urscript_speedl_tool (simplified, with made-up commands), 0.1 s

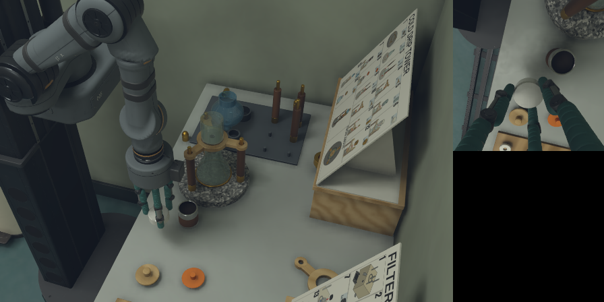R -160 990 766, 1 100 0, 72 0 69, 48. Camera 1852, 0 72 70, 100 0 0

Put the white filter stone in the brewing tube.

speedl(in_tool([0.032, 0.137, -0.193, 0.00, 0.00, 0.00]), a=5)
rq_move(169)
